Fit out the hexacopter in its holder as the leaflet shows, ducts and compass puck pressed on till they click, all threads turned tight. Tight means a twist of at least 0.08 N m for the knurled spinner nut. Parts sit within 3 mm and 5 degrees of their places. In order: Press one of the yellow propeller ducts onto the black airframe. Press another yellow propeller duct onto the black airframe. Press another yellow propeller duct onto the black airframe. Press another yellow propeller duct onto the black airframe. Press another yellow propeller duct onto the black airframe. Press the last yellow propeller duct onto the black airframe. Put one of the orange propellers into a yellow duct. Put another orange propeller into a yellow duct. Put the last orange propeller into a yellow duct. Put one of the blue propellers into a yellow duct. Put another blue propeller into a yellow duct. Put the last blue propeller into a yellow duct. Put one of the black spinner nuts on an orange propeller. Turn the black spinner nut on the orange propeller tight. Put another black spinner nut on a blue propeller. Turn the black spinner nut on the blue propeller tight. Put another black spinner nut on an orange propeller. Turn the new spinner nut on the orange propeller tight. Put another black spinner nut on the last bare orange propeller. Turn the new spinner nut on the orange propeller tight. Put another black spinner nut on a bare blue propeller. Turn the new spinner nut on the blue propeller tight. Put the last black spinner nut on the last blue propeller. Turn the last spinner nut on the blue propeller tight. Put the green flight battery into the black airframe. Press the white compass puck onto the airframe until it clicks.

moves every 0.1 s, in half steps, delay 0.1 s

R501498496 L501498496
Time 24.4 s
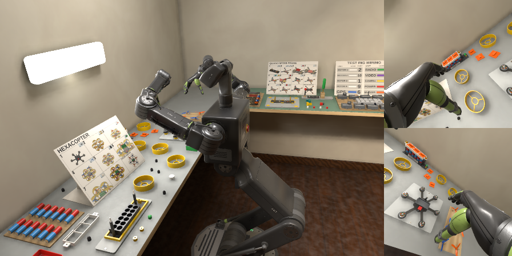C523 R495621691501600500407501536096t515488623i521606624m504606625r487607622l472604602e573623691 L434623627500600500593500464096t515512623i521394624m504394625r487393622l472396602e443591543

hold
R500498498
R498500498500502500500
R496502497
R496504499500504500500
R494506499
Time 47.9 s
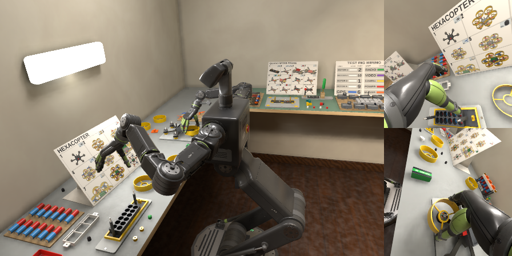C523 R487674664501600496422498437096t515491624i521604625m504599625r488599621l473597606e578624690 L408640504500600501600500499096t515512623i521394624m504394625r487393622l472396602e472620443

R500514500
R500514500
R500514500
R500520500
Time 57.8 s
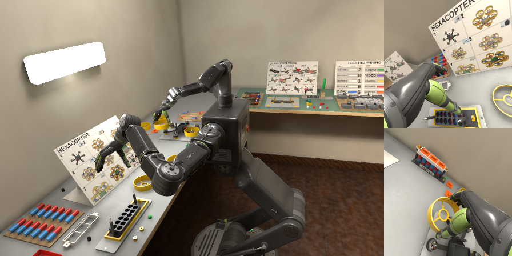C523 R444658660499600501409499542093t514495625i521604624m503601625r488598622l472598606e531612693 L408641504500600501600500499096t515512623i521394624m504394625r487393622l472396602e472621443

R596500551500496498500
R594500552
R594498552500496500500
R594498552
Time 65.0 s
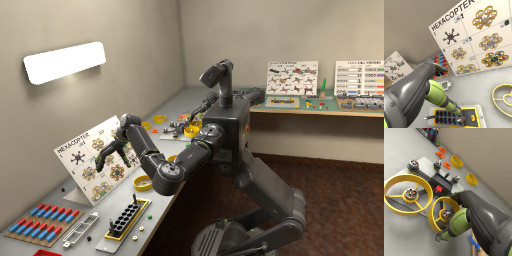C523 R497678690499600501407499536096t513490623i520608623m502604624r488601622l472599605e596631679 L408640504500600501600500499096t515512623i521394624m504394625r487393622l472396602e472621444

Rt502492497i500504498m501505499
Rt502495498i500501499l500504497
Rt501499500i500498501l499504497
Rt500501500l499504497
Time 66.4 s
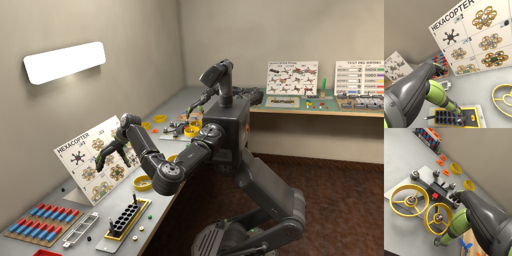C523 R496662688500600501404500528096t515483620i521611621m504611622r488611619l472606601e593632681 L408640504500600501600500499096t515512623i521394624m504394625r487393622l472396602e472621444

R462452422500466498500
R456474410498466498500
R455490404498468500500
R455498404498468500500
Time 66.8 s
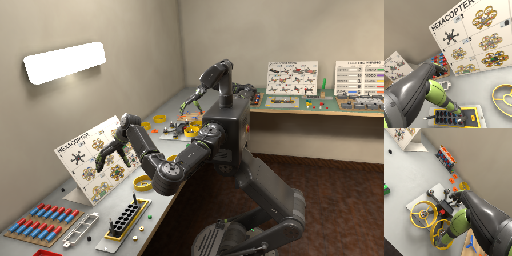C523 R488651671500600501400500502096t515483620i521611621m504612623r488612619l472607601e581626688 L408640504500600501600500499096t515512623i521394624m504394625r487393622l472396602e472621444

R453500404500468500500
R453500404500466500500
R455498404498466502500e408462513
R455500406498468502500e405458507
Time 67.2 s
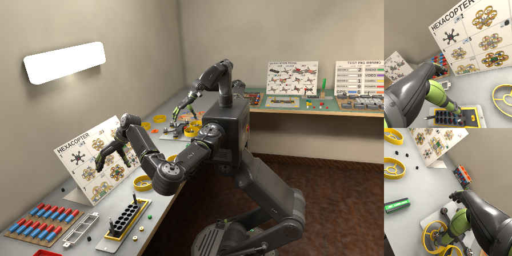C523 R477651649501600501403501477096t515483620i521611621m504612623r488612619l472607601e563619694 L408640504500600501600500499096t515512623i521394624m504394625r487393622l472396602e472621444

R455498406500468500500
R455498406500468500500
R455500406498468502500
R455500406498468502500
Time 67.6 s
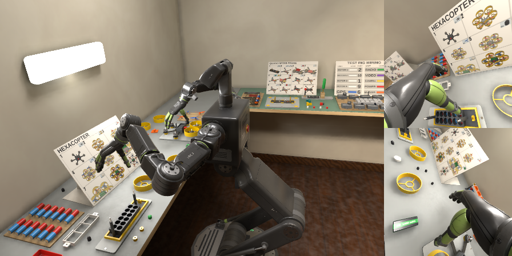C523 R465651625501600501413501451096t515483620i521611621m504612623r488612619l472607600e534609693 L408641504500600501600500499096t515512623i521394624m504394625r487393622l472396602e472621444

R455498404500466500500e391476465
R455498406500466500500e394478456
R458498411500468502500e403488451
R461498415498472502500e413496451
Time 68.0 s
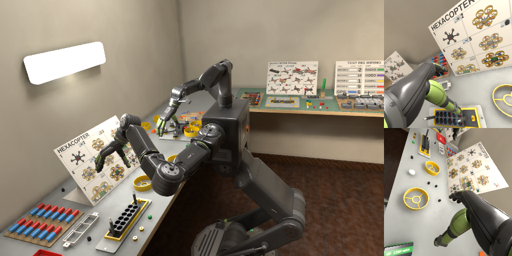C523 R456651606501600501427501432096t515483620i521611621m504612623r488612619l472607600e515605686 L408641504500600501600500499096t515512623i521394624m504394625r487393622l472396602e472621444

R470500433498480500500e433498457
R480498456500488502500
R492498478
hold
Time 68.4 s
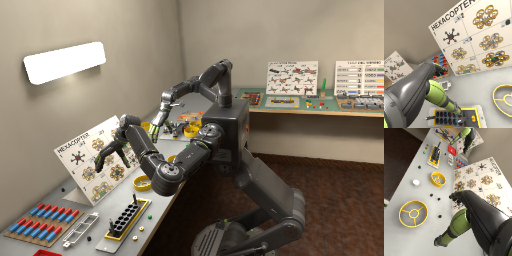C523 R449651591501600500439501421096t515483620i521611621m504612623r488612619l472607600e500604676 L408641504500600501600500499096t515512623i521394624m504394625r487393622l472396602e472621443

R504498503498500500500
hold
hold
hold
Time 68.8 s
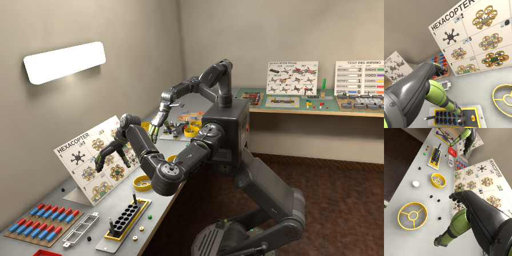C523 R448651590501600500439500421096t515483620i521611621m504612623r488612619l472607600e499604676 L408641504500600501600500499096t515512623i521394624m504394625r487393622l472396602e472621444

hold
R504498503
R506498503
hold
hold
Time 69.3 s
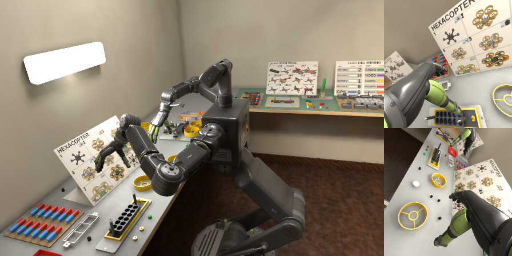C523 R449651590501600500439500421096t515483620i521611621m504612623r488612619l472608600e500604676 L408641504500600501600500499096t515512623i521394624m504394625r487393622l472396602e472621444

hold
B498498505
B493491517
B487481535
B481473550
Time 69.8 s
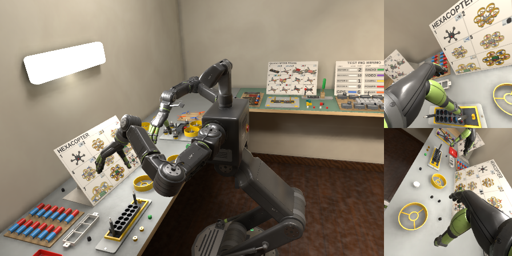C523 R449651589501600500441500420096t515483620i521611621m504612623r488612619l472608600e499604676 L410641502501600501600499501096t515512623i521394624m504394625r487393622l472396602e476621443

B477468559
B476467561
B479470557
B483475547
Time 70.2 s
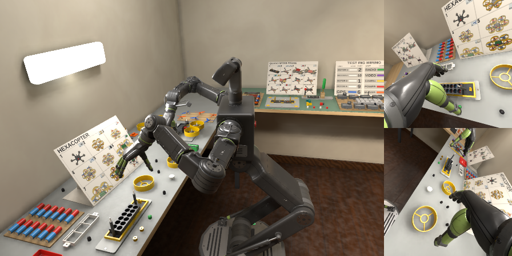C523 R460650584500600500455500411096t515483620i521611621m504612623r488612619l472608600e494604678 L437640491500600501598500518096t515512623i521394624m504394625r487393622l472396602e510621444

B488483532
B495493514
hold
hold
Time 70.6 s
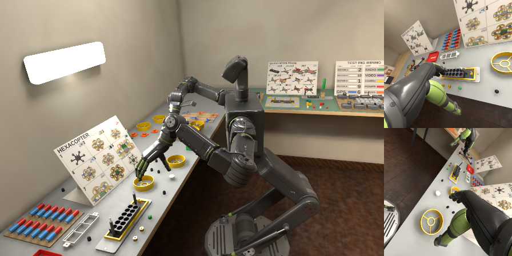C523 R466650581500600500465500406096t515483620i521611621m504612623r488612619l472608600e489604677 L453640487500600500596500528096t515512623i521394624m504394625r487393622l472396602e530621447

hold
hold
hold
hold
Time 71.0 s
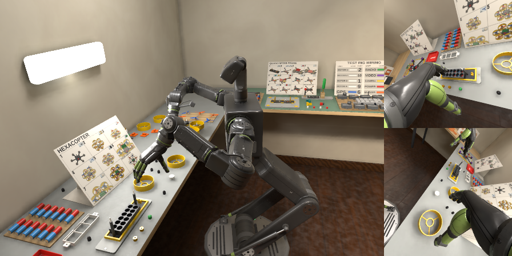C523 R465651580501600500464500407096t515483620i521611621m504612623r488612619l472608600e489604677 L451641486500600501596500528096t515512623i521394624m504394625r487393622l472396602e529621447

hold
Rl500501499
hold
R502500502
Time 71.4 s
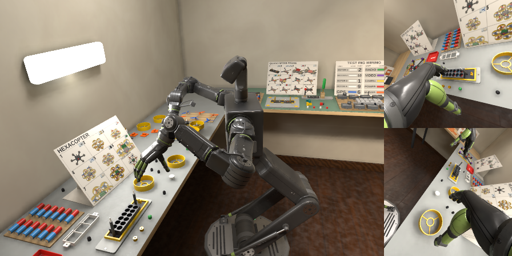C523 R465651580501600500464500407096t515483620i521611621m504612623r488612619l472608600e489604678 L451641486500600501596500528096t515512623i521394624m504394625r487393622l472396602e529621447

R503518505l500503498
R505540505
R506562503
R504574503l500500499
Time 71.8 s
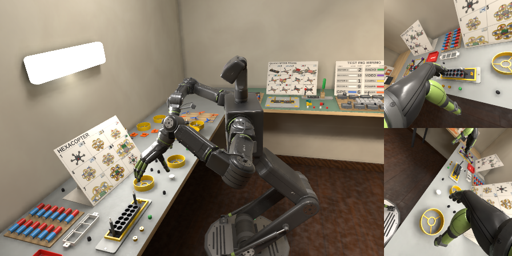C523 R466655581500600500464500407096t515483620i521611621m504612623r488612619l472609599e489607678 L451641486500600501596500528096t515512623i521394624m504394625r487393622l472396602e529621447

R502564502l500499500
R502546502e496518499
R502526502
hold
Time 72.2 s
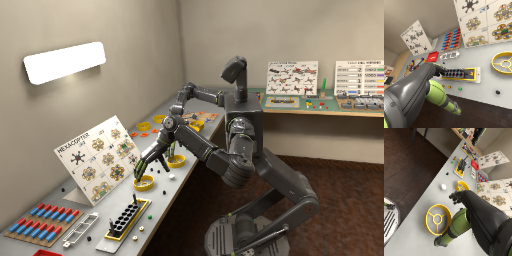C523 R466670581501600500464500407096t515483620i521611621m504612623r488612619l472609599e488614678 L451641486500600501596500528096t515512623i521394624m504394625r487393622l472396602e529621447

hold
R502498500
hold
R495508503
R491522506500500502500
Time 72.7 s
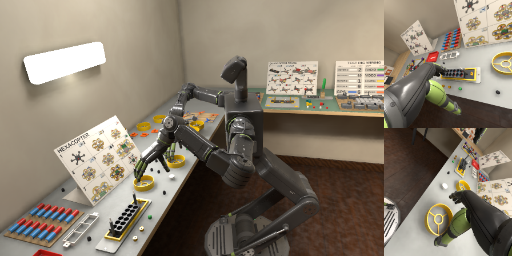C523 R466671581500600500464500407096t515483620i521611621m504612623r488612619l472609599e487614678 L451641486500600501596500528096t515512623i521394624m504394625r487393622l472396602e530621447

R493534505
R498542502
R502540500
R504530501
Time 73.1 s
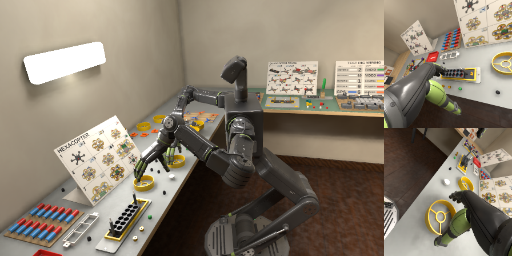C523 R464680581500600500464500407096t515483620i521611621m504612623r488612619l472609599e487620678 L451641486500600501596500528096t515512623i521394624m504394625r487393622l472396602e530621447

R502514500
R502504502
hold
hold
Rt500503502i500496503m500495503r500496502l500495504
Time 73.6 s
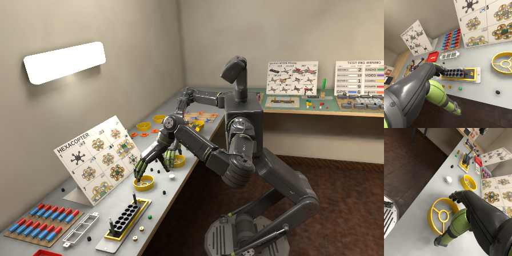C523 R464683581500600500464500407096t515483620i521611621m504612623r488612619l472609599e486621678 L451641486500600501596500528096t515512623i521394624m504394625r487393622l472396602e530621447

Rt500504503i500495503r500496503
Ri500494503m500494502r500496502
Rt500505502i500495502m500494500r500495501l500497502
Rt500505502i500495502m500495500r500494500l500497502
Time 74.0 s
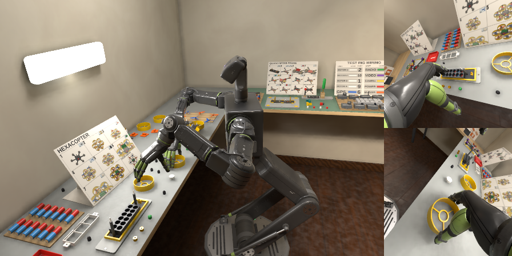C523 R464683581500600500464500407096t515487623i521605624m504604625r488606621l472604603e486621678 L451641486500600501596500528096t515512623i521394624m504394625r487393622l472396602e530621447

Rt501500500i499500500m500495500r500494500
Rm500495500r500494500l500497502
Rt500499500i500501500m500495500r500494500l500496502
Rt500501500m499500500r500497500
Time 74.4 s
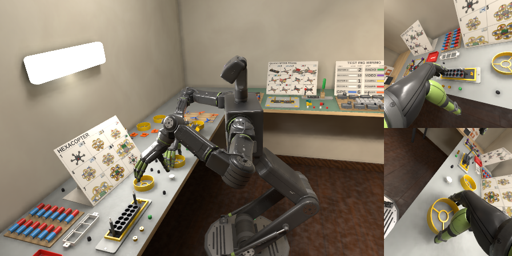C523 R464683581500600500464500407096t515486622i521605624m504599625r488598621l472599605e487621678 L451641486500600501596500528096t515512623i521394624m504394625r487393622l472396602e530621447

Rt500512503i500495501m500499500
Rt500524505i500490503m500496500
Rt500524505m500494500
Rt500517504i499493502m500495501
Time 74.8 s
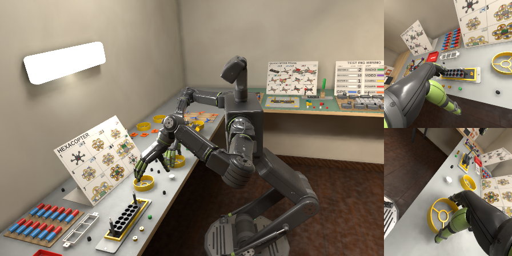C523 R464682581500600500464500407096t515490624i521604625m504600625r488597621l472598606e487621678 L451641486500600501596500528096t515512623i521394624m504394625r487393622l472396602e530621447

Rt501515503i499492502m500493500
Rt501516503i499490503
hold
Rt500519504m501493501
R502496502t500520504i500490503
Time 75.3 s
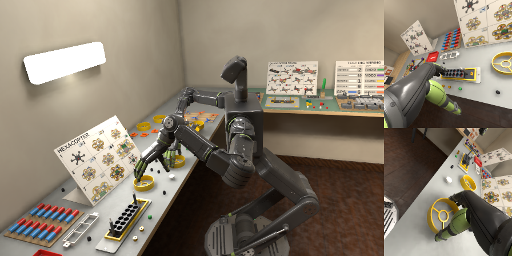C523 R464682581500600500464500407096t515490624i521603625m504599625r488597621l472598606e487621678 L451641486500600501596500528096t515512623i521394624m504394625r487393622l472396602e530621447

R502478502t500522504i500489503m501492501
R502452502
R501424504500504500500t501524504i499487503m500491500e507452503
R502408509500510500500t501526504i499485503m500488500r500498500l500498501
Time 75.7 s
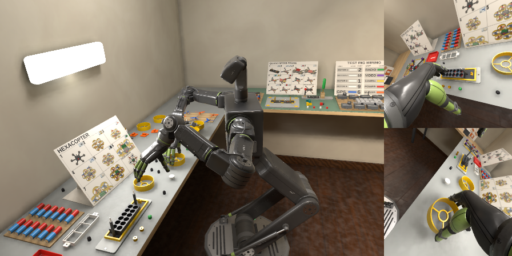C523 R464678581500600500464500407094t515492624i521602625m504599626r488597621l472598606e487619678 L451641486500600501596500528096t515512623i521394624m504394625r487393622l472396602e530621447

R505402525500512500500t501527503
R508410546500512500500t500528503i499484503
R509428569500514500500
R512450588500514500500e565486563
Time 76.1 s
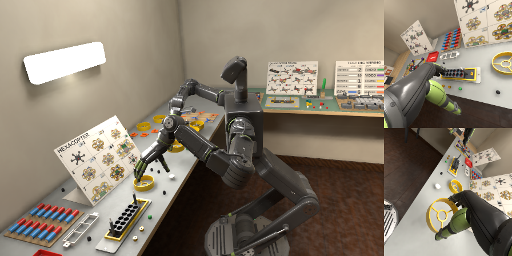C523 R465657587500600500457500410093t515492624i521601626m504599626r488595621l472596607e493608683 L451641486500600501596500528096t515512623i521394624m504394625r487393622l472396602e529621447

R514472600500512500500e577500569
R515490605502512500500e581514566
R513496604502512500500e586524563
R513498602500514498500e589526555
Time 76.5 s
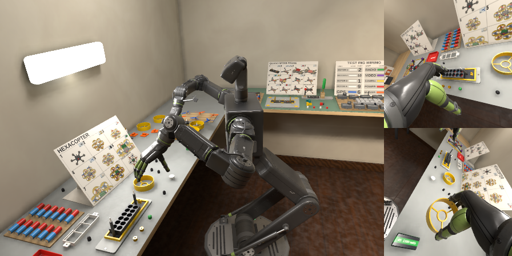C523 R467650608499600500448500415093t515492624i521601626m504599626r488595621l472596607e509608698 L451641487500600501596500528096t515512623i521394624m504394625r487393622l472396602e530621447

R513498604500514498500
R513498604500512500500
R513500604500512500500
R511500606502514500500
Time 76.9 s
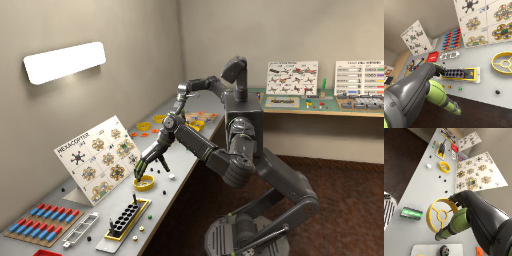C523 R470650631499600500439500421093t515492624i521601626m504599626r488595621l472596607e530614709 L451641486500600501596500528096t515512623i521394624m504394625r487393622l472396602e530621447

R511498602502514498500m501487500
R511498602500512498500
R511498604500512500500
R511498604502514500500
